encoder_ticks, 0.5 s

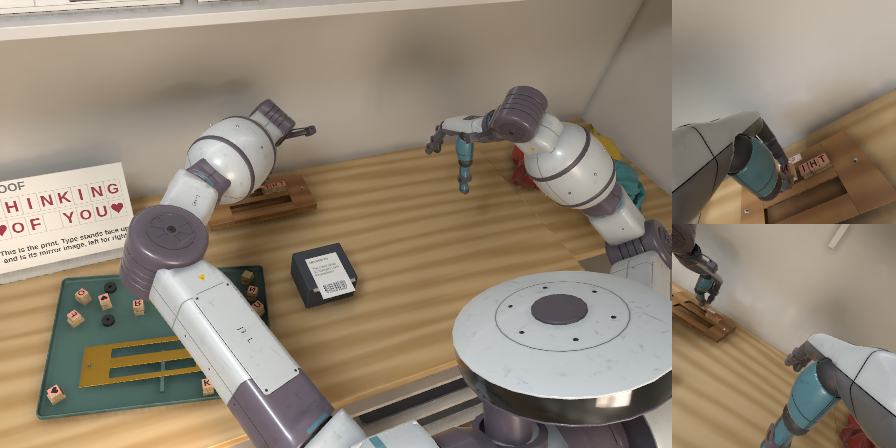R joints 107 55 -40 117 -116 101 -135, 720 -283 245, 0 0 -100, 100 0 0, 119, tips 21 -14 152, 30 130 154, 6 130 155. L joints 139 25 -108 73 78 -63 57, 973 89 88, -9 1 -100, -99 -8 9, 3, tips 21 -42 153, 24 -76 155, 9 -55 79. Torso joints 278. Base. Camera -13 418 1018, 60 -35 -72, -39 -91 12
3263,2676,1590,3376,724,3201,516,119,21,-14,152,30,130,154,6,130,155,3631,2333,818,2873,2934,1334,2699,3,21,-42,153,24,-76,155,9,-55,79,278,0,0,2048

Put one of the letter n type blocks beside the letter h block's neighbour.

3262,2677,1590,3376,725,3200,516,119,21,-14,152,30,130,154,6,130,155,3623,2332,818,2871,2923,1343,2707,0,22,-56,149,26,-62,150,9,-55,79,278,0,0,2048
